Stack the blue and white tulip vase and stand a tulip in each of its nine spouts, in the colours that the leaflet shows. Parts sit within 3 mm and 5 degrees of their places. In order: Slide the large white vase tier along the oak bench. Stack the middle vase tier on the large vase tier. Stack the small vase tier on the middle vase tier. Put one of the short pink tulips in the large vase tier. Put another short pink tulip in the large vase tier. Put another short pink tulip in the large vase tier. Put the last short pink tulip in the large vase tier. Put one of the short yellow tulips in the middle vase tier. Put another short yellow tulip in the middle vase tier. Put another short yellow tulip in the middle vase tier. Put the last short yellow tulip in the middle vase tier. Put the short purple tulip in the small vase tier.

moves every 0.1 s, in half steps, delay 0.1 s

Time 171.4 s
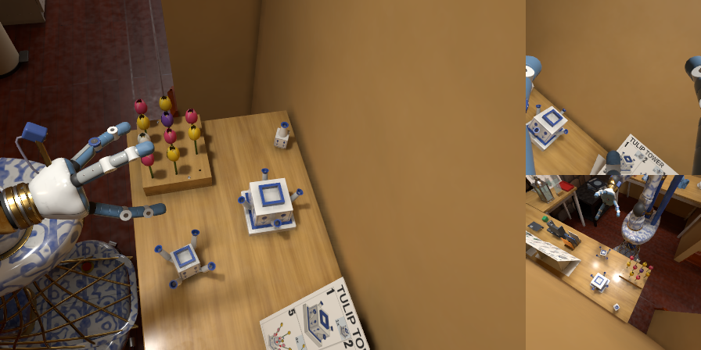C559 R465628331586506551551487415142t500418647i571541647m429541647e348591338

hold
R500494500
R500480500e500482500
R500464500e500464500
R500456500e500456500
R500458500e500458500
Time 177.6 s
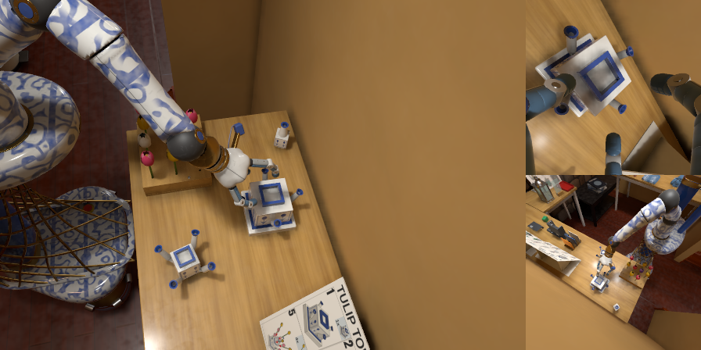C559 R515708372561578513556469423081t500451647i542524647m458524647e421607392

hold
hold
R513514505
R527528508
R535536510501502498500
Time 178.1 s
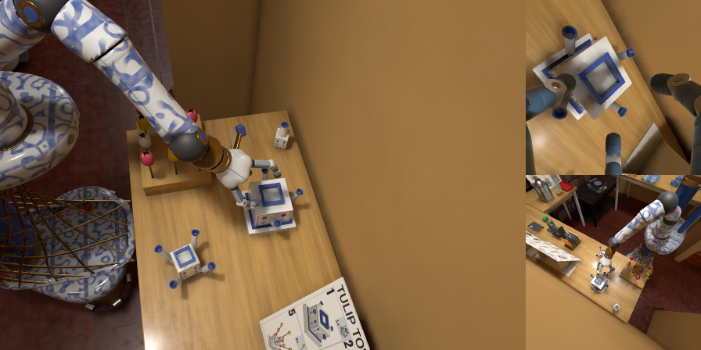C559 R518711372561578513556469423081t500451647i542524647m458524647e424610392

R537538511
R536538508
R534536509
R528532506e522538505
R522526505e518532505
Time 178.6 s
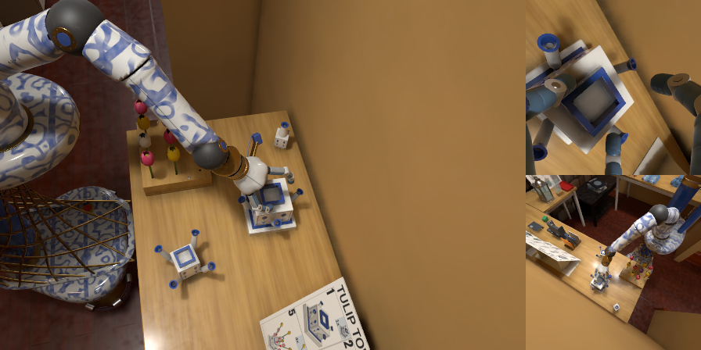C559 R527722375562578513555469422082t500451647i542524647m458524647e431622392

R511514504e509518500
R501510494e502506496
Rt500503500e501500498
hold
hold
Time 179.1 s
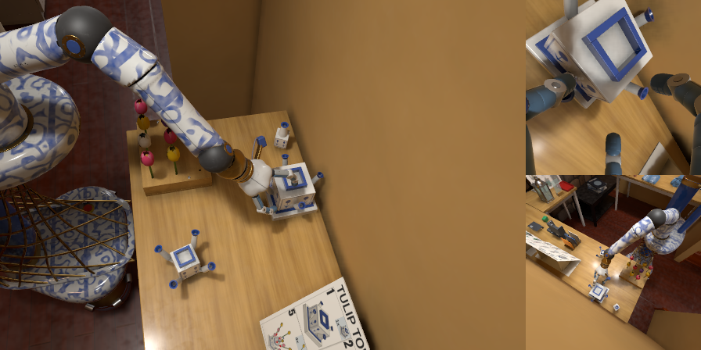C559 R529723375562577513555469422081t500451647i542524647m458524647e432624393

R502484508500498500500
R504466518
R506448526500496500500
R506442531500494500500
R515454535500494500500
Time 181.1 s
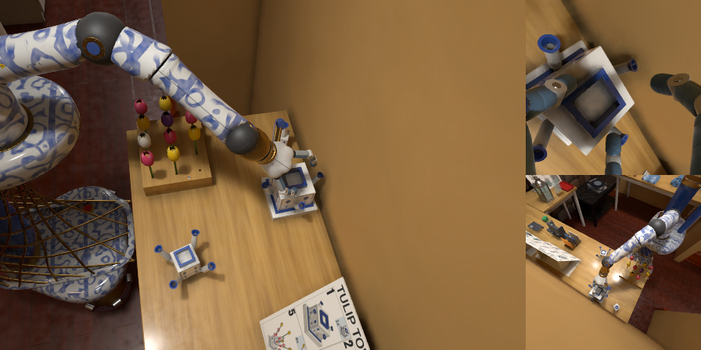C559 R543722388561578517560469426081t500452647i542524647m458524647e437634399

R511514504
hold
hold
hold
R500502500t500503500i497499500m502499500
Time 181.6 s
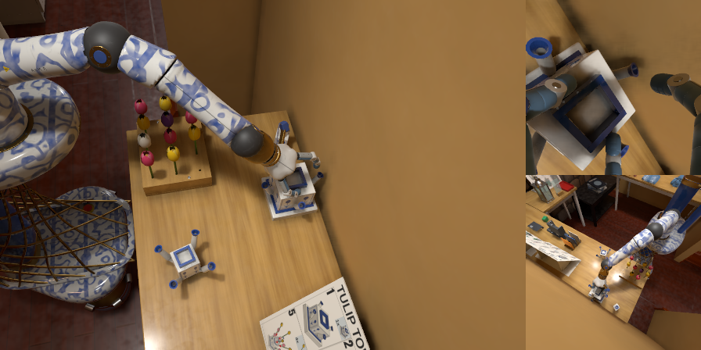C559 R544723388561577517560469426081t500452647i542524647m458524647e438637399

Rt500508500i493496500m507496500
R500504500t500512500i490494500m510494500
R500504500t500512500i490494500m510494500
Rt500502499i497498499m503498499
Rt500513496i485492495m517489495
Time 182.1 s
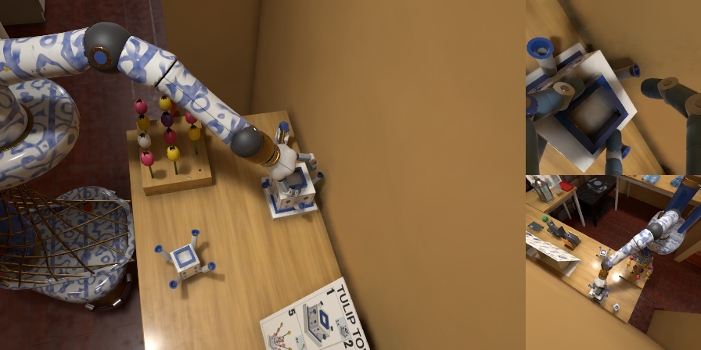C559 R544724389561577517560469426063t500460647i532518646m464522647e438637399

Rt500525491i473484487m531481486
Rt500532488i468481483m537477481
Ri479488488
Rt500534487i489494495m538472479
Rt500530488i500500503m534472481
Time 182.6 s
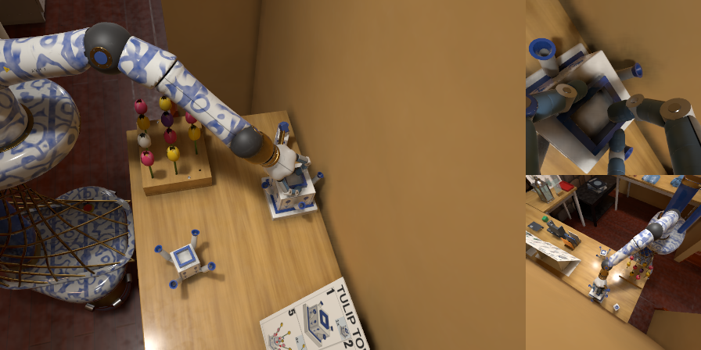C559 R544725389561577517559470425036t500463646i501500631m468524646e438637399

Rt500527491i505503507m530473485
R500496496t500521494i510506508m524475489
R488496489t500519495i510506506m521476491
R472496480t500517496i509505504m518477493
R458496473t500515496i507504502m516478493e486462488
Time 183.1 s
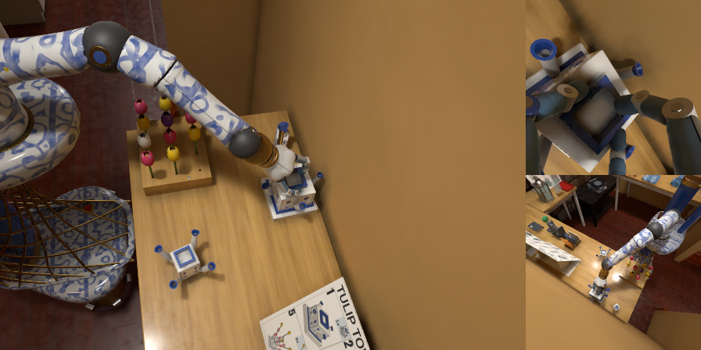C559 R542725388561577518559470425043t500464646i511506640m468525647e437634398

R449498468t500514496i505503502m514478493e483458486
R448498470i504502501m513478493
R447498471i502501501m514478493
R447498471497500501500t500516495i499500499m516477492
R447498469t500517495i497499499m517476492
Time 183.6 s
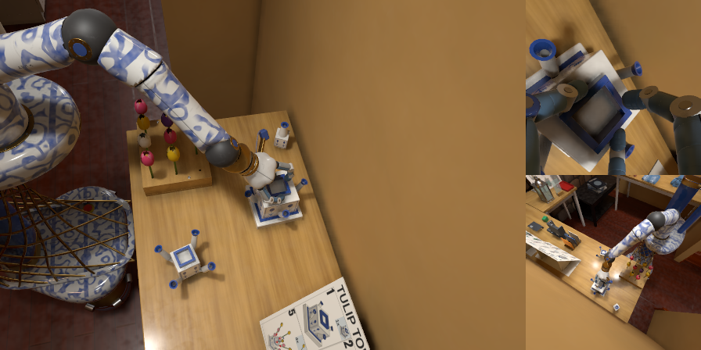C559 R529725381562577517559469426048t500463647i516509642m468525647e432624392

R447498469
R448498470i498499499m517475491
R448498470497500501500
R446498470
R447498469i501500501m516475492
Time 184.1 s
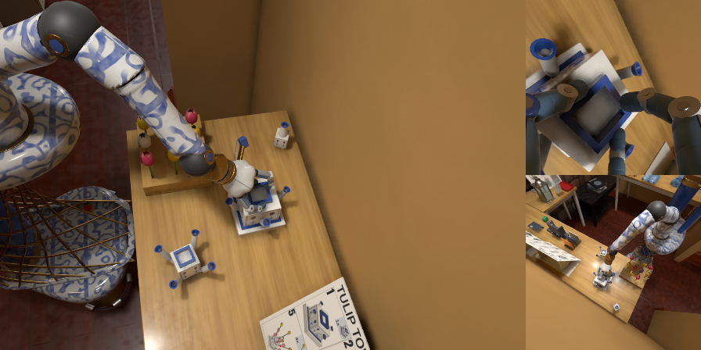C559 R516725374562576517559468426046t500463647i513508640m467524647e428617386

R452498471497498501500
R459498475
R464498478e492486502
R476498485e495492504
R489498494497500501500t500516495i501501500m515476492
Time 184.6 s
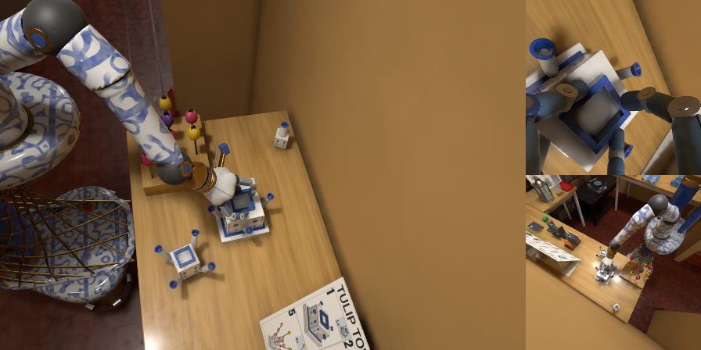C559 R508725370562576517559468426047t500463647i514508641m467524647e425613384

hold
hold
R498496495t500512497m515485495
R501492494498498499500t500504499m504494499
R495476493t500500499m500501500
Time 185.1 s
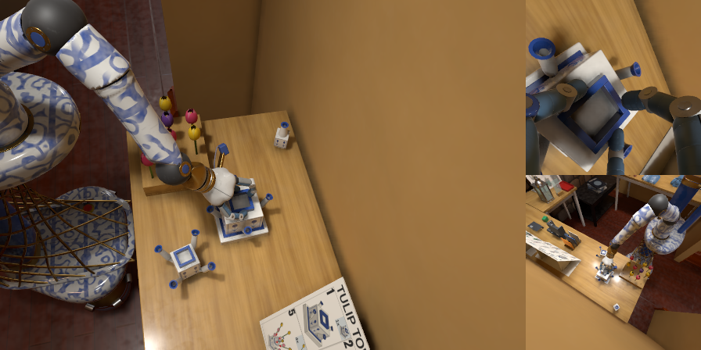C559 R508724369562576517560467427049t500461647i515509641m466523647e425613384

R485456490498500499500t500500499i501500500m499501500
R468444480502504501500t500500499i502501500m498502500
R455444469510508503500t500495501i511506503m494503500
R443460451517516507500t500489501i522513505m490504500
R431480435522522510500t500488500i524514504m488504499
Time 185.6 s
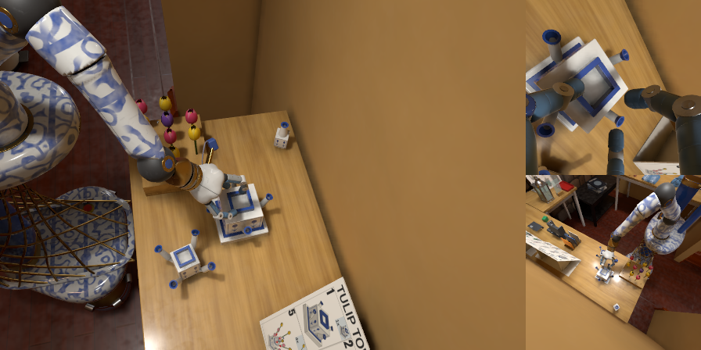C559 R498712362562576517555473421062t500457647i524514644m462525647e416603382

R426490428526524512500t500492500i519511503m492502500
R425492425527524513500m497499500
R425496425527524513500i505503500m501498500
R427500426527524513500
R428508427527524513500
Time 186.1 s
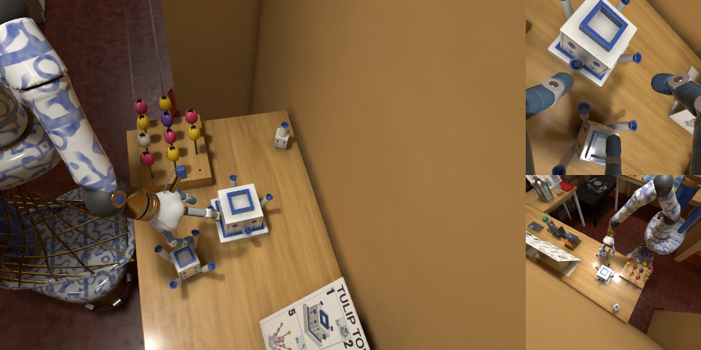C559 R477710342559578522536499407086t500449647i543525647m455526647e409600372

R428516427527526513500
R429524430526526512500
R432532433526524512500
R447544442522520510500
R467552459519516508500
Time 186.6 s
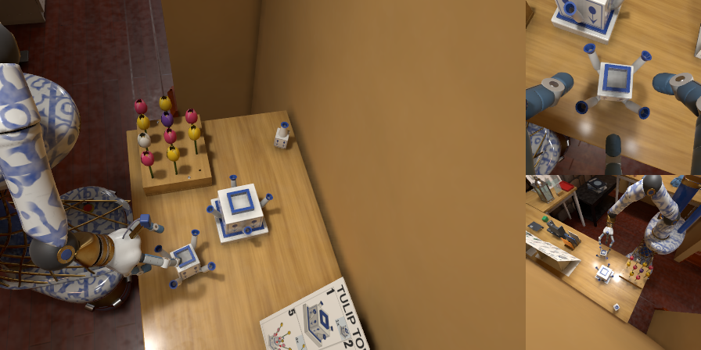C559 R459718324557577528513525404086t500449647i544525646m456526647e408608357

R490546481511510506500
R505536498
R507520504
hold
hold
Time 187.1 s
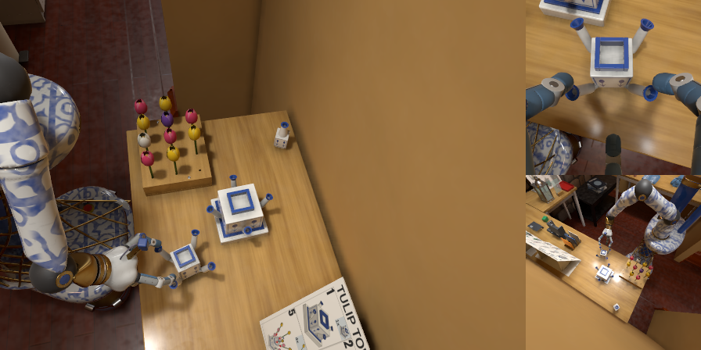C559 R458726322556577530508530405086t500449647i544525646m456526647e411615352

hold
R511512506500502500500
R518524512
R523532517502500501500
R526536519e524530502
R527536517
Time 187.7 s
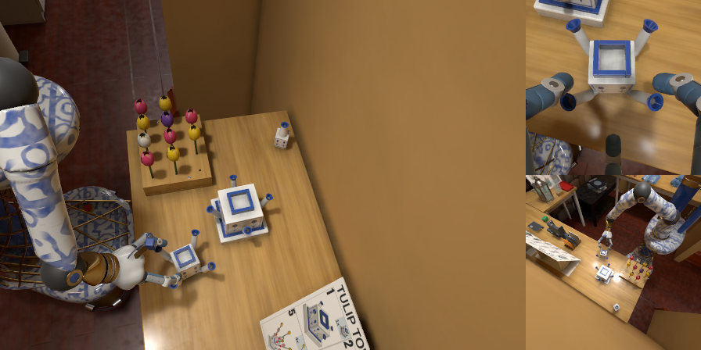C559 R462732325556577530507531405086t500449647i544525646m456526647e415619352

R525532513
R519526511501502498500
R515522510
R509512505
hold
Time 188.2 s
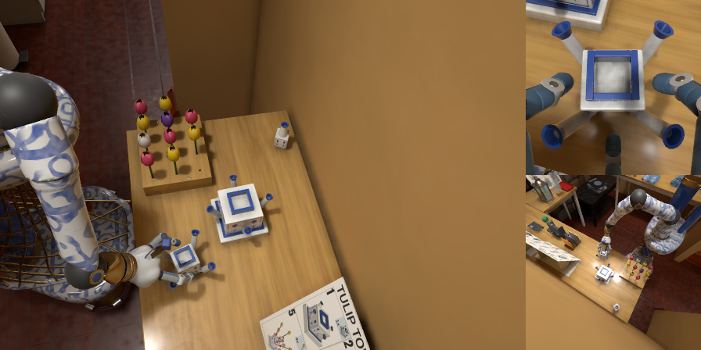C559 R468740328557577530507532406086t500449647i544525646m456526647e418625352

hold
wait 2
Rt500506500i495497500m505497500
Rt500511500i490494500m510495500
Rt500512500i490494500m510494500
Rt500512500i490494500m510494500
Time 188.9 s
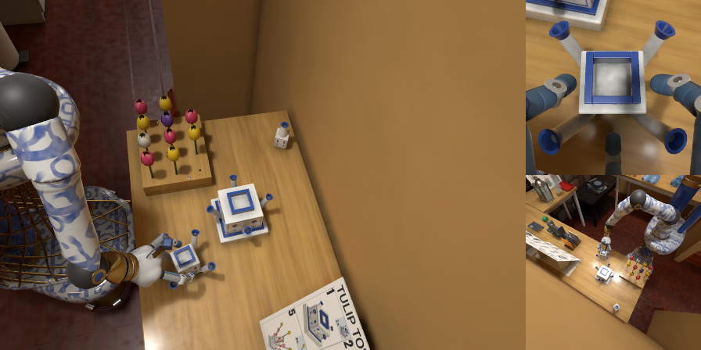C559 R468740328557577530507532405072t500456647i538522646m461522647e418625352

Rt500503499i496498499m504497499
R500500500t500513496i485491495m515491495
Rt500524491i471483487m527484487
R500500500t500532487i464478480m533481481
R500490500i467476482m523487487
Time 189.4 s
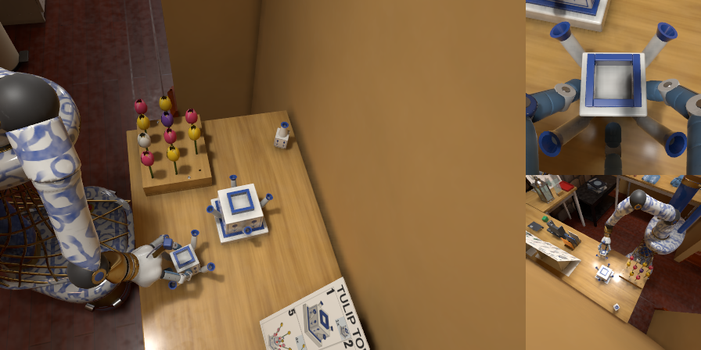C559 R469739328557577530507532405046t500463646i530522645m483509640e418624352

R502470501t500532487i465472480m518490490
R507448508500502500500t500530488i468470481m516492493
R515430519500504500500t500528490i472470483m514493494
R523416533500506500500t500526491i474470484m513494494
R532410542499508502500t500524492i477471486m510496495
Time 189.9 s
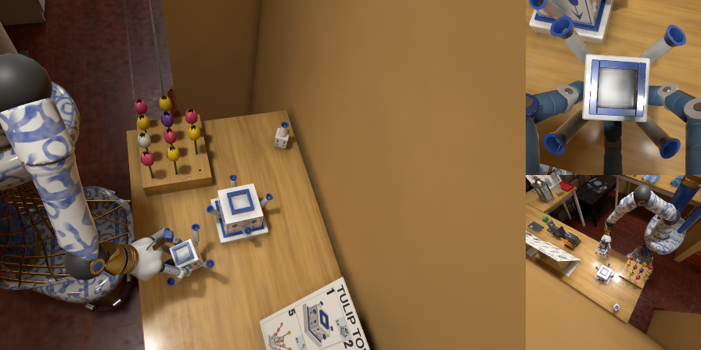C559 R471727331557577528505531405043t500465646i528524646m486508640e415612360

R539414551501510503500t500522493i480472488m508498497
R545424556502510501500t500520493i482473489m505500498
R550436563500510500500t500519494i484474490m503501499
R554450568500510500500t500518495i485474491m501502501
R556462574500510500500t500517495i486475491m499503501
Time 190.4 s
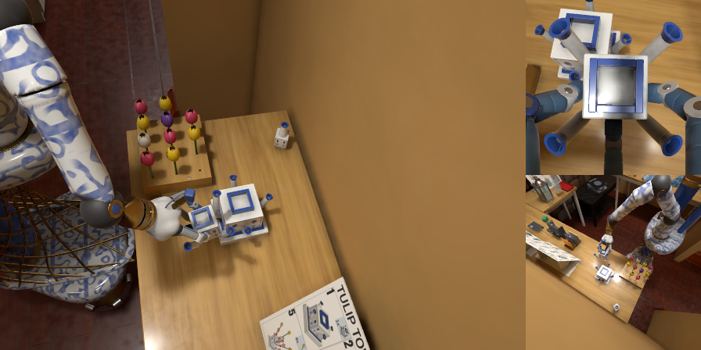C559 R483707346558578522495531405043t500464646i530522647m487508640e410599377

R557474574500510500500
R555486571500508500500t500517495m498501501
R550498563500508500500e516506543
R536512547500506500500e519512531
R518526526e518516510
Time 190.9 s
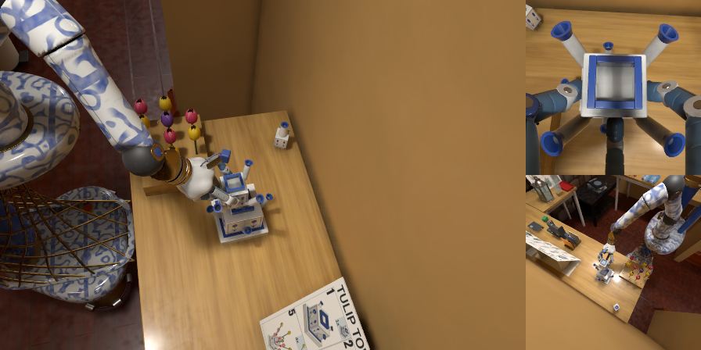C559 R498703365559579518486531406046t500463647i531521647m485511642e413599389

R505524507i485477492m502497499e514512496
R500510500e505504496
Ri486476491m500499499e499500497
Rm500501500
hold
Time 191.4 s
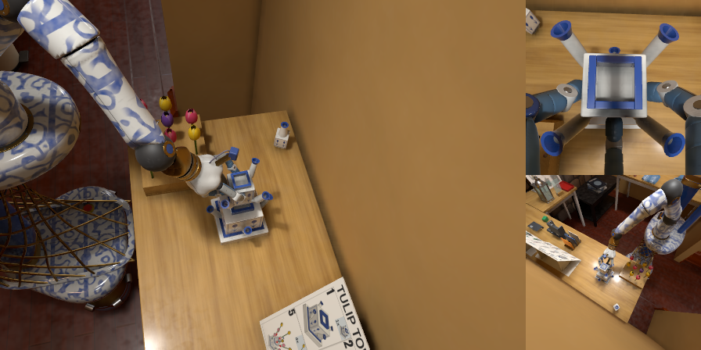C559 R499708367559579517486531406045t500463647i531521647m485510641e415601388

R500500500
R502504501497500501500
R503506499495498502500m500499500
R503508499496498503500
R503508499
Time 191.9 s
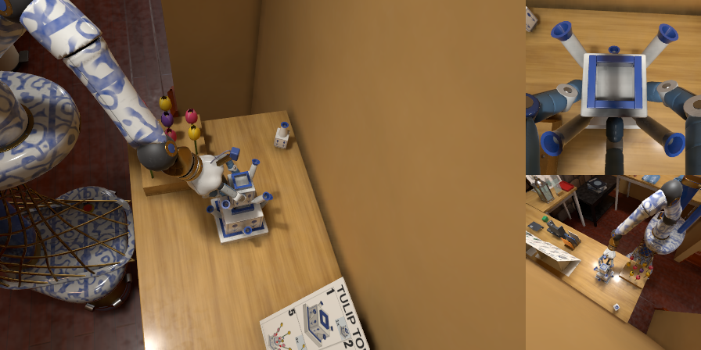C559 R500709367558580516486529405045t500463647i531521647m485510641e416602389

R500508500
R497508501498500499500
R498508499
R500508500i485477491m502498499
R500508500
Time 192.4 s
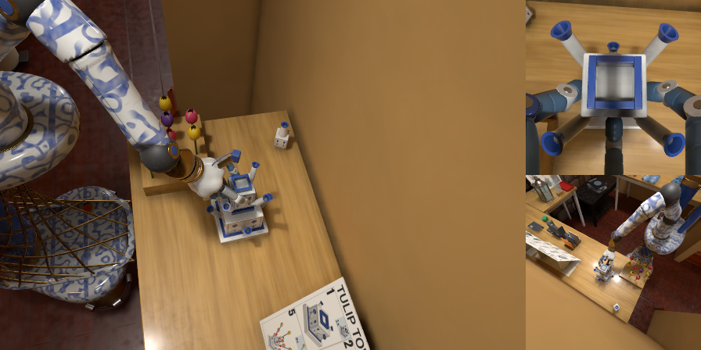C559 R500712367557581515486528405045t500463647i531521647m485510641e418603388

R499508502i486476491m501500500
hold
R498498499
hold
hold
Rt500512497i489483495
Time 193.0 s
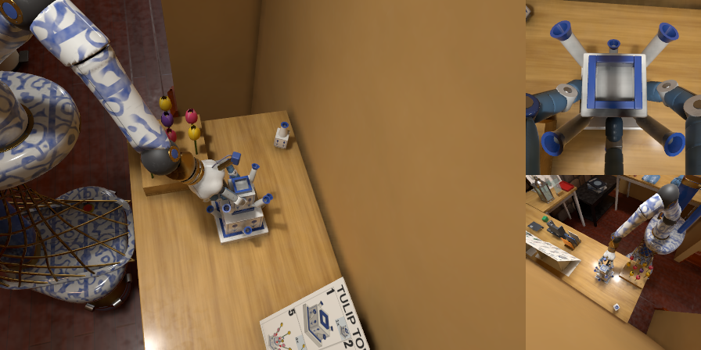C559 R500714367557581515486528405045t500463647i531521647m485509641e418604388

Rt500503499i497495499
Rt500499500i501500500m499500500
Rt500499500i501500500m498501500
Rt500499500i502500500
R496496498t500498500i502500500m497502501
R488484498t500494500i506502500m491505502
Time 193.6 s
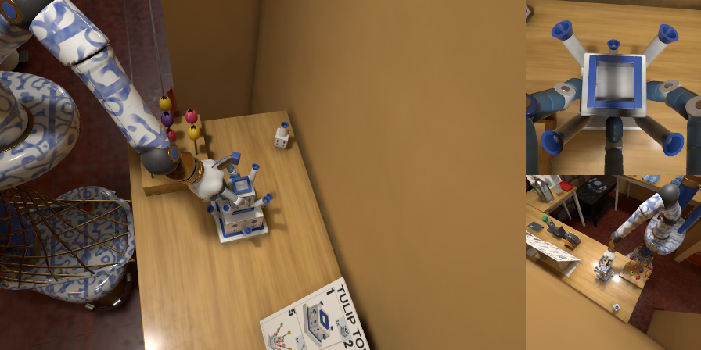C559 R500714367557580515486528405050t500460647i533523647m483510642e418604388

R476466494t500491500i509502500m482510504
R463452496t500494500i506501500m482510504
R455444503501502503500t500499500i502499500m486508503
R450452534501508503500t500502500m492504501
R452468567501514503500
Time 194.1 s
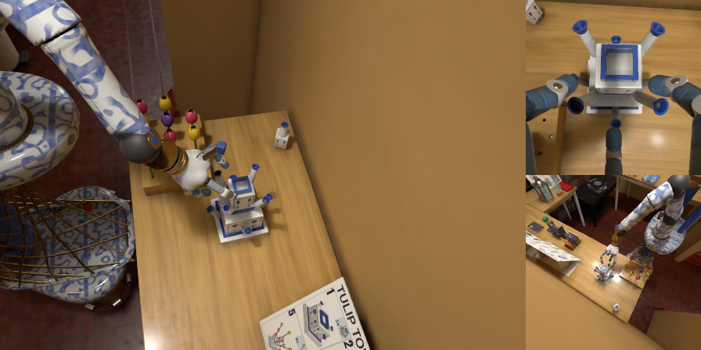C559 R490701369558580514483528406074t500454647i540523647m464522646e406593391

R471488591502518505500
R498506599501520507500
R524520598499518506500
R541530593500518504500
R550534589501518503500
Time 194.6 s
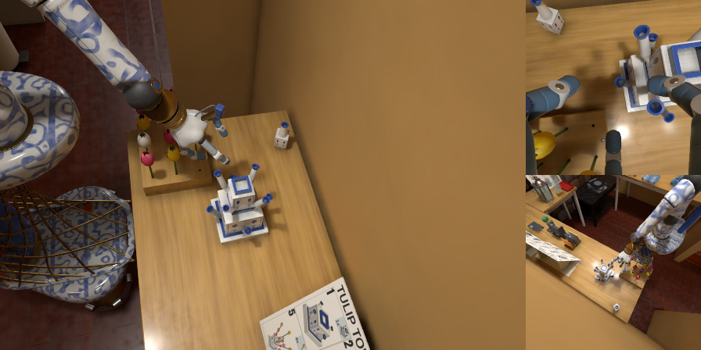C559 R491704395555583505466528410074t500455647i539523647m462522646e404591404

R553534586501516503500
R554534584501516503500
R556534585501518503500
R556532585499518502500
R556532585499516502500
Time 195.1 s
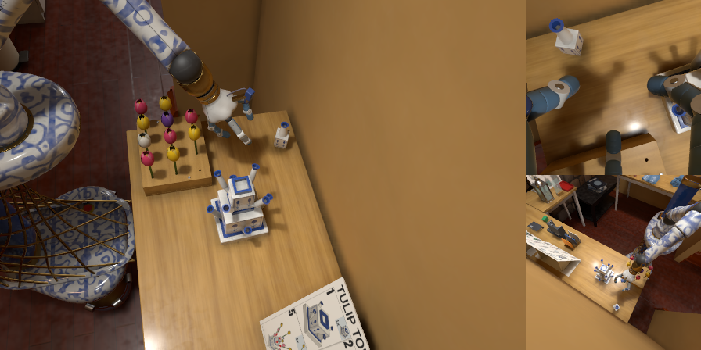C559 R506714418552585497450527418074t500455647i539523647m462522646e412609434

R555534587499516502500
R554538582499516502500
R549544565499512502500
R542550544500508500500
R531548522
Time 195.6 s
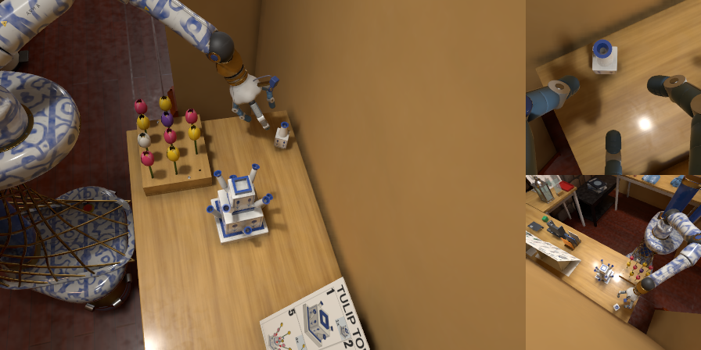C559 R520725437548587490439526425074t500455647i539523647m462522646e416637452

R519538506500502500500
R508520498
R502506496
hold
hold
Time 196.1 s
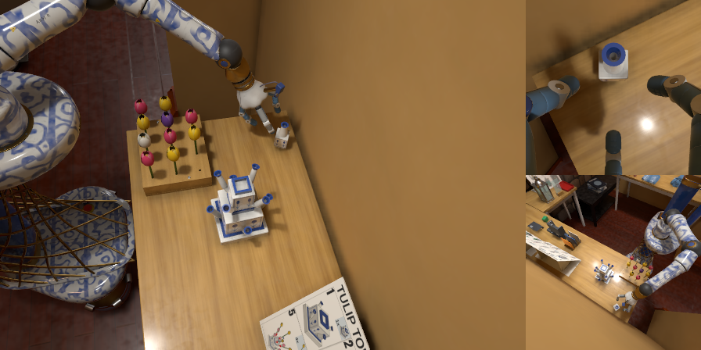C559 R523731438548587490438526426074t500455647i539523647m462522646e419642452

R508514498
R516528495501500498500
R523536496
R523540496
R523540496
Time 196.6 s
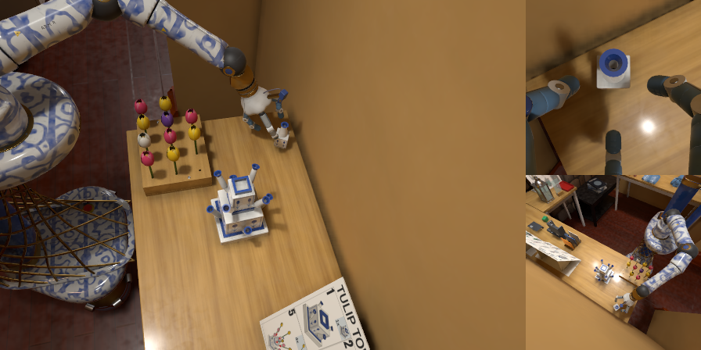C559 R527738437549587490438526426074t500455647i539523647m462522646e423650449

R521536495501498498500
R518530496
R514522499
R507512499
hold
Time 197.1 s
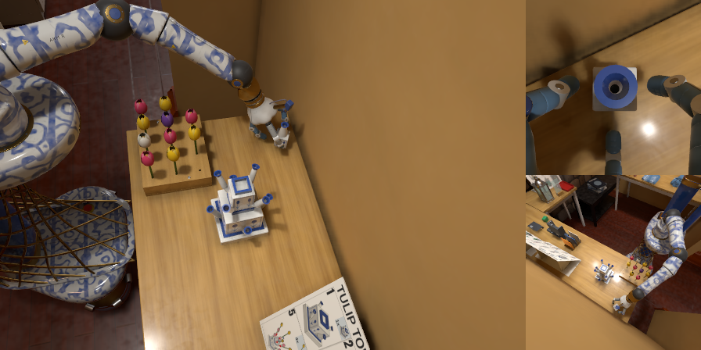C559 R531746436549586490439526425074t500455647i539523647m462522646e426658445

hold
R500500500
Rt500503500i498498500m502499501
Rt500509500i493495500m507496501
Rt500512500i489494500m510494500
Rt500513500i489494500m511494500
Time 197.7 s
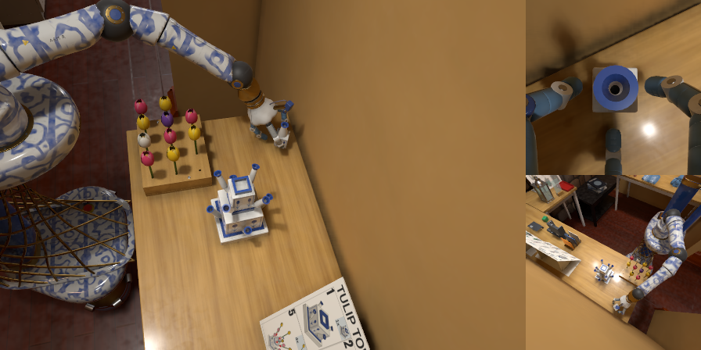C559 R531746436549586491439527425061t500462647i534519647m467519647e426658445

Rt500513500i489494500m511493500
Rt500504499i495497499m505497499
Rt500512495i484490493m516491493
Rt500522490i472483484m526485485
R500496500t500528486i467479478m530483480
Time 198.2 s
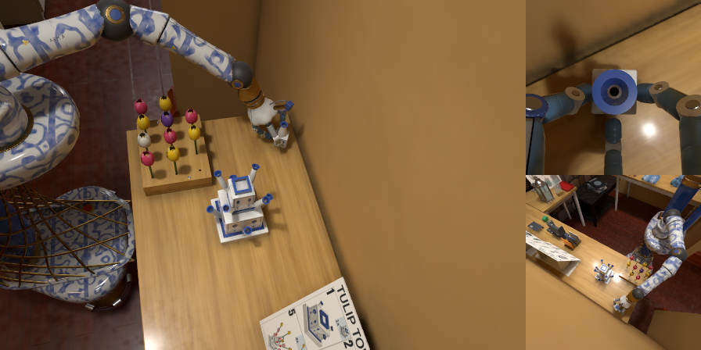C559 R531746436550586491439527425031t500473646i523517646m487508641e426658445

R498480499t500527486i469476478m521488485
R498458495t500525487i471475480m516491490
R493434483500496500500t500524488i473475481m514492491
R487420470499492502500t500523489i474475482
R482412458499488502500e486412488
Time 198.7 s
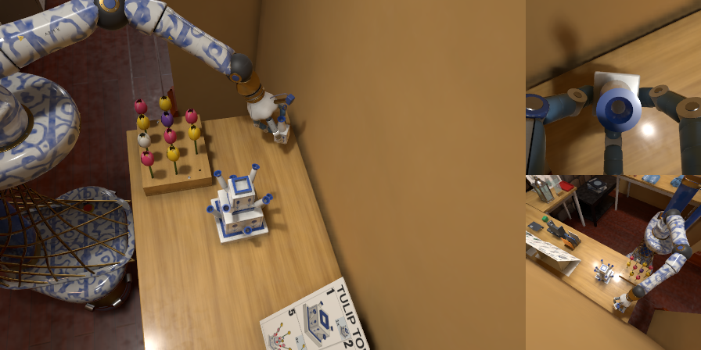C559 R530733432550586492441527423028t500474645i522518645m490506640e425645445

R478406449499486502500t500522489i475475482m513493491e485406478
R477404446499484502500i476475483e483406468
R478406445499484502500
R477408442499484502500i476474483m513494492
R474414438499484502500
